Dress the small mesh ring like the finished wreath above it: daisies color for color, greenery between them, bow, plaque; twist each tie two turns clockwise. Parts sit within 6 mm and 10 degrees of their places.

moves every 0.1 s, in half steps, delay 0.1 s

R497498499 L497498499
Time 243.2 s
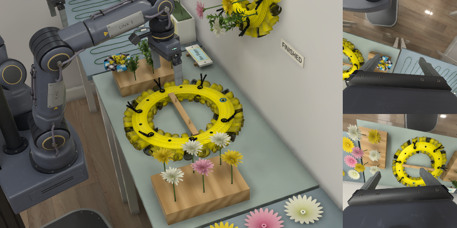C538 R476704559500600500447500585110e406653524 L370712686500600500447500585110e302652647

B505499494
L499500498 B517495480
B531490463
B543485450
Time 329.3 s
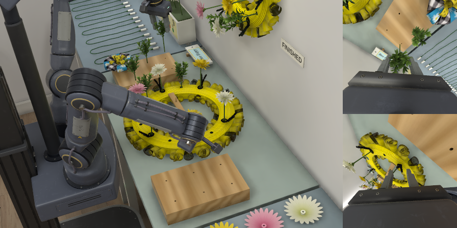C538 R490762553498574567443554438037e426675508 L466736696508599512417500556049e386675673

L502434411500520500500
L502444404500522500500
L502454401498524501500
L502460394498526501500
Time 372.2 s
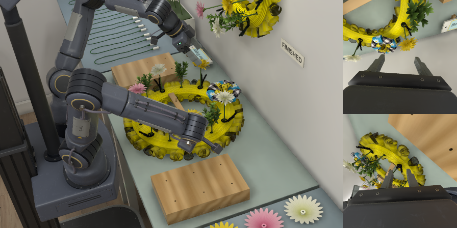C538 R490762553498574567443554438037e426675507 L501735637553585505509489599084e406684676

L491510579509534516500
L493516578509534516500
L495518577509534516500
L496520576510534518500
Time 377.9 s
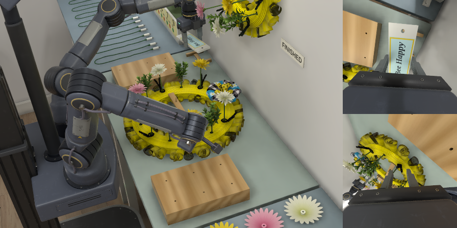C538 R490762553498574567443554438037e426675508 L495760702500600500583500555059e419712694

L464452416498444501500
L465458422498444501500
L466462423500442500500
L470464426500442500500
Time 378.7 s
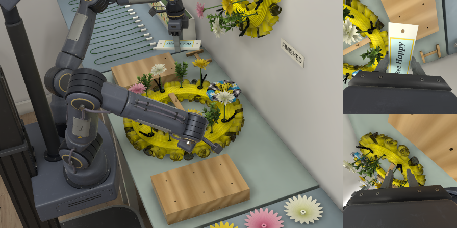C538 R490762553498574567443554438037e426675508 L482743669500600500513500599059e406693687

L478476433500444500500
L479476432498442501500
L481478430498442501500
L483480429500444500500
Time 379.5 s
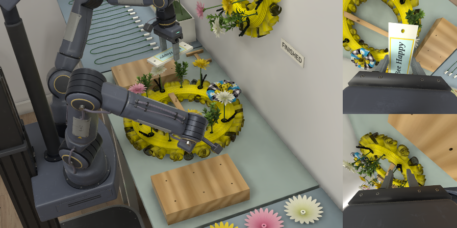C538 R490762553498574567443554438037e426675508 L475735638500600500433500574059e405682674

L494500421500442500500
L499510421500442500500
L505518423499444498500
L511536429499444498500
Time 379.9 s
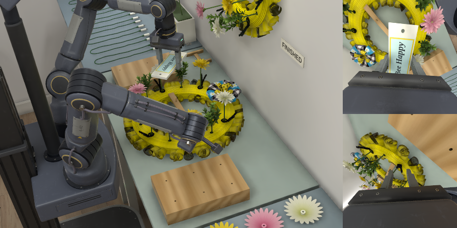C538 R490762553498574567443554438037e426675508 L475736621500600501408499540059e410681666

L519554436499442498500
L522572451499444498500e544520472
L521586464500446500500
L518596477498450501500
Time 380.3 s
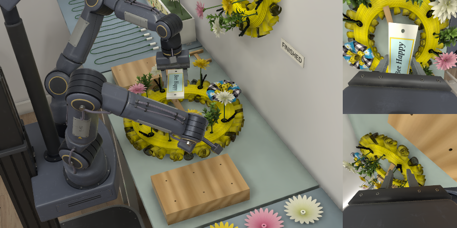C538 R490762553498574567443554438037e426675508 L479750608500600500400500498059e418683658

L514592488499456498500
L505572497499468498500
L500550500499482498500
L498522501499492498500
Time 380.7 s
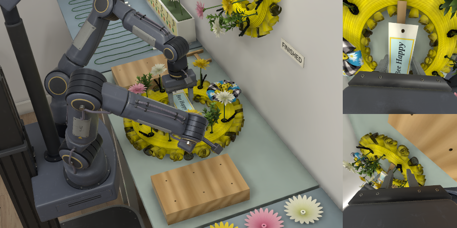C538 R490762553498574567443554438037e426675508 L482768605500600500405500470059e425687654

L497506502
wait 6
L497498502
hold
hold
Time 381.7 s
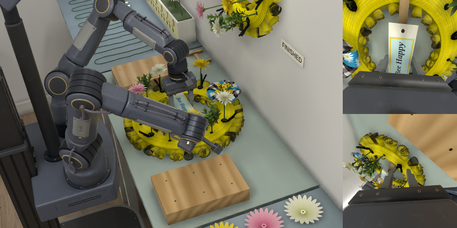C538 R490762553498574567443554438037e426675508 L482770605500600500405500468059e425687654

L498498501
hold
L498502501
L498506501
L498508501
L498508501
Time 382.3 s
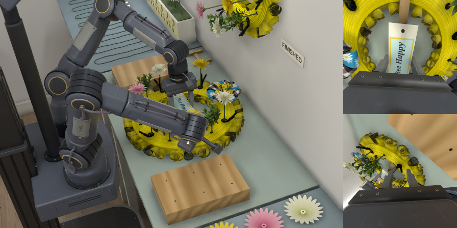C538 R490762553498574567443554438037e426675508 L482771605500600500405500468059e425687654

L498510501e508508504
L497514502e509510503
L498518501500500500500e508508502
L498518501
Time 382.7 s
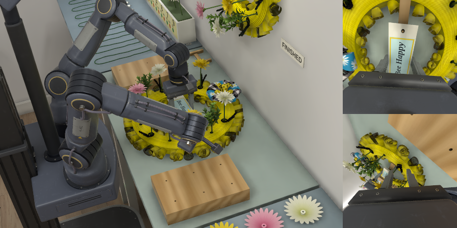C538 R490762553498574567443554438037e426675508 L482774605500600500405500468059e426689655

L497512499
hold
hold
L498498501500500500517
hold
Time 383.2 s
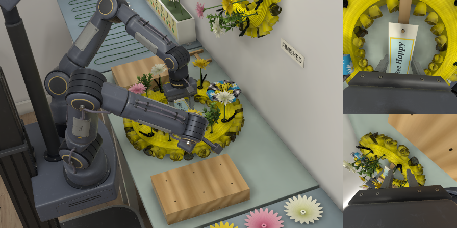C538 R490762553498574567443554438037e426675508 L482776605500600500405500468059e428690655

hold
hold
hold
hold
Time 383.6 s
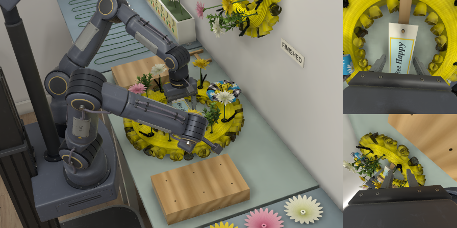C538 R490762553498574567443554438037e426675508 L482776605500600500405500468076e428690655

L497496502
L497474502
L497448499499500498461
L493418497501504497500
L488400494503512493500
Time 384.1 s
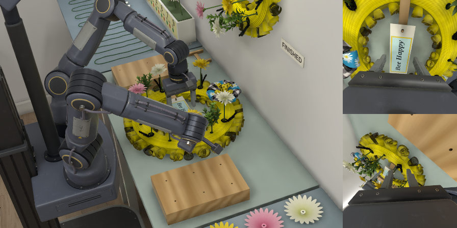C538 R490762553498574567443554438037e426675508 L482768605500600500405500468076e425688655

L471398483507522485500e453464499
L453402474510534479500e441460502
L432420472515542475500
L421438474518546473500
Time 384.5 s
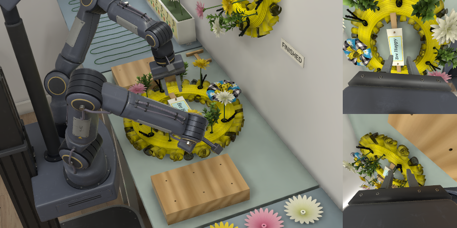C538 R490762553498574567443554438037e426675508 L474747601513599504402514488037e415680655

L409452478522548472500
L399466485525550473500
L395482495531550474500
L396498504532548476500
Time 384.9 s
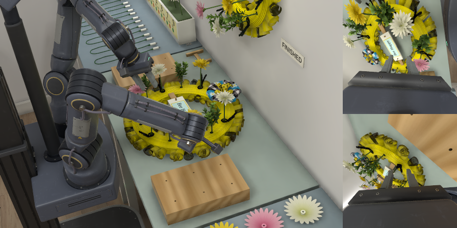C538 R490762553498574567443554438037e426675507 L454738597537592512410532529037e395671655

L397514516533544477500
L402528527532538480500
L416546536530532484500
L433562547527526486500
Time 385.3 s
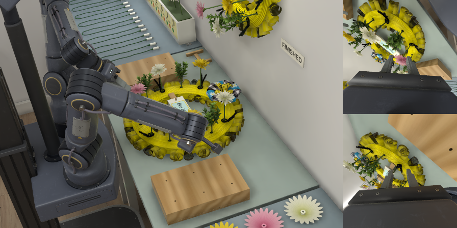C538 R490762553498574567443554438037e426675507 L433742601557580518431535564037e377668659

L464572547516516491500
L492574542506506498500
L511564529
L517544517
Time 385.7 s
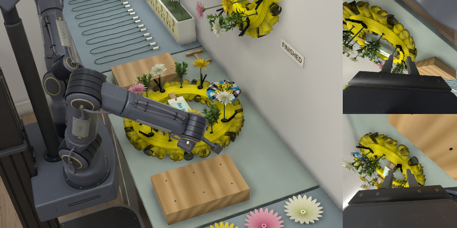C538 R490762553498574567443554438037e426675507 L427758610563575520440531574037e372668660

L513522508e533500494
L502506503500500500500
hold
hold
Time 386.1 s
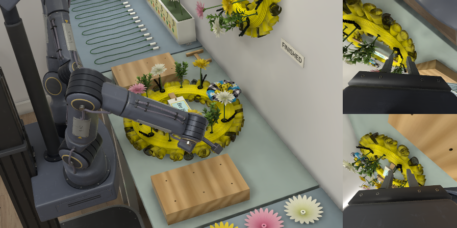C538 R490762553498574567443554438037e426675507 L429762611563575520440531574037e378668658

hold
hold
R498508511 L509510503
R498520521 L519522506
R497524524 L520526508
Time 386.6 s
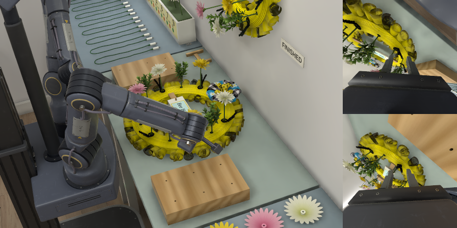C538 R490763554498574567443554438037e427675507 L430763612563575520440531573037e380668658

R498522521 L517522507
R499514516 L512516506
R498508511500500500480 L507510503499500498482
R496502505
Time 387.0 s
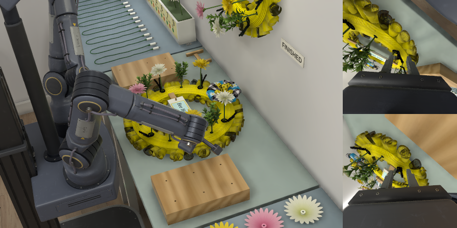C538 R490768558498574567443554438037e430677507 L434768613563575520440531574037e387669656

R497500502 L498500501
hold
hold
hold
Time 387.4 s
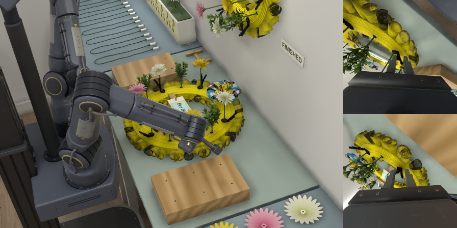C538 R490768559498574567443554438021e430677507 L435768613563575520440531573019e388669655

R497498499501506504500 L497498499506506501500
R497498499499536530500 L498498501528534509500
R497498499498566560500 L498500501554564518500
R498498501498580574500 L497500499566578522500
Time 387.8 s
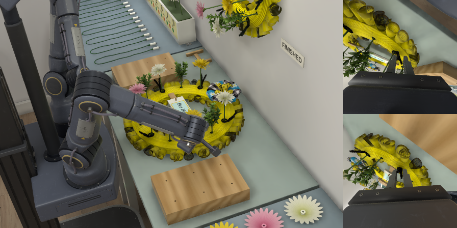C538 R490768559498574567431548446017e430677507 L435768613563575520448522582019e388669656

R498500501498584577500 L497500499569582523500
R497500499498586577500 L498498501569582523500
R496498501496586576500 L498498501568582521500
R497498502498586577500 L498498501569582523500
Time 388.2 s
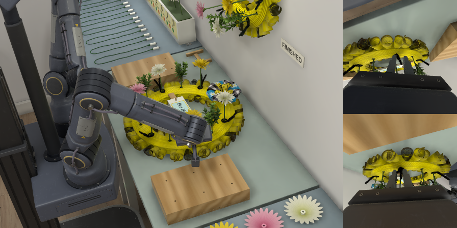C538 R490768559498574567400497501017e431676509 L435768613563575520504471596019e389669656

R498498501498586577500 L497500502571582521500
R498498501498584577500 L498500501569582523500e516506506
R498498501496584576500 L497498499568580521500
R498498501498586577500 L498500501569582523500
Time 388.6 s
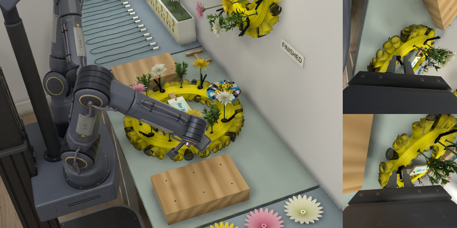C538 R490768559498574567437447557017e431675511 L435768613563575520559437550019e391670657

R498498501499584576500 L497500499569582523500
R497498499499584576500 L498498501568582521500
R497498499496584576500 L498498501568582521500
R497498502498586577500 L497498499569582523500
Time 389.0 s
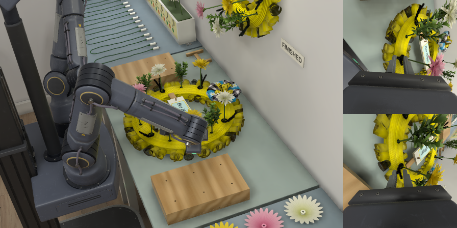C538 R490768559498574567517434573017e431675513 L435768613563575520577443472019e393671658

R497498502498586577500 L497498499569580523500e517508507
R497498499498586577500 L497498499568582521500
R497498499496584576500 L498500501568582521500
R497498499498584574500 L498500501568580521500
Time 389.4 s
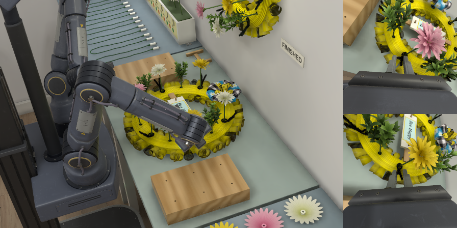C538 R490768559498574567587468538017e431674515 L435768613563575520545486412019e396672660

R498500501498584574500 L497500499569580523500
R498500501498584574500 L497498499569580523500
R498498501498584574500 L497498502568580521500e516508509
R497498499498584577500 L498498501568582521500
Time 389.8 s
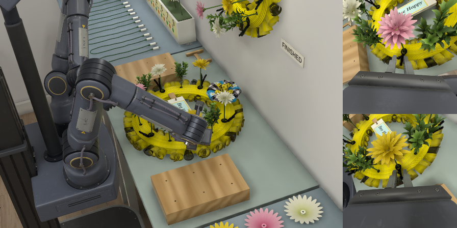C538 R490768559498574567595523477017e431674516 L435768613563575521485538409019e399673660

R497498499498584577500 L498500501566582522500
R498498501496584576500 L497500499568580524500
R497498502496584576500 L497500502569580523500
R498500501498584574500 L498500501568582521500
